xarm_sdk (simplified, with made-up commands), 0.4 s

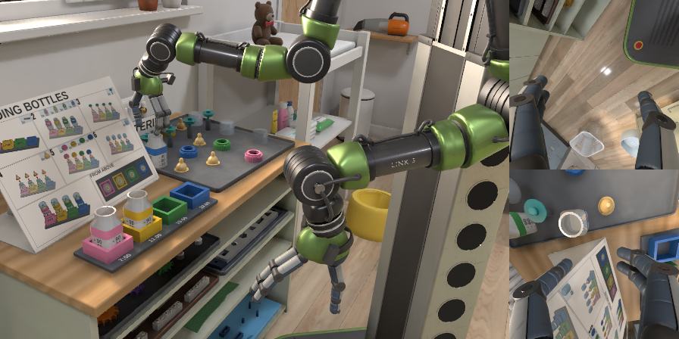R 515 -395 149, 0 1 -100, -67 75 1, 65, tips 0 -41 146, 12 41 146, -12 41 146. L 258 219 48, 30 0 -95, -95 0 -30, 126, tips 0 75 145, 12 -74 147, -12 -74 147. Base. Camera 471 867 592, -17 -89 -41, -98 17 5
right.set_servo_cartesian([515.3, -395.5, 148.9, 179.7, 0.3, -138.3])
right.set_gripper_position(435)
right.move_thumb(0.0, -41.1, 145.6)
right.move_index(11.5, 40.5, 146.4)
right.move_middle(-11.5, 40.5, 146.4)
left.set_servo_cartesian([257.9, 219.2, 47.7, -162.3, -0.1, -90.2])
left.set_gripper_position(850)
left.move_thumb(0.0, 75.2, 145.4)
left.move_index(11.5, -74.1, 146.5)
left.move_middle(-11.5, -74.1, 146.5)
base.move(0.0, 0.0, 0.0)

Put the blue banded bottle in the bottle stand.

right.set_servo_cartesian([502.7, -456.2, 132.0, 180.2, 0.2, -139.4])
right.set_gripper_position(444)
right.move_thumb(0.0, -42.4, 145.6)
right.move_index(11.5, 39.8, 147.1)
right.move_middle(-11.5, 39.9, 147.2)
left.set_servo_cartesian([258.0, 219.0, 47.7, -162.4, -0.2, -90.2])
